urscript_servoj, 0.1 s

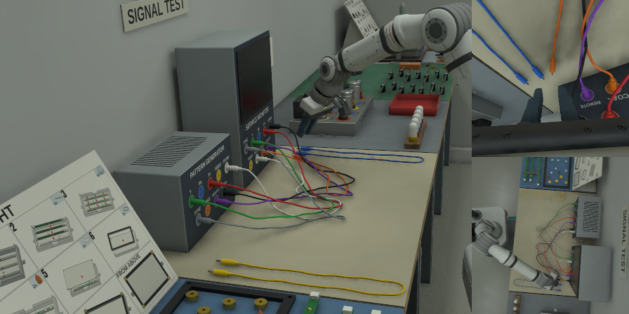R joints 41 26 91 8 34 -15, 571 -428 89, 43 -27 -86, 54 84 0, 23. Torso joints 259. Camera 380 1316 631, 21 -92 -33, -98 -20 -7
servoj([0.7243, 0.4483, 1.5862, 0.1479, 0.5870, -0.2608])
rq_move(202)
set_torso([0.259])

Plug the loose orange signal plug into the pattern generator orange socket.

servoj([0.7111, 0.5013, 1.5935, 0.1488, 0.5244, -0.2535])
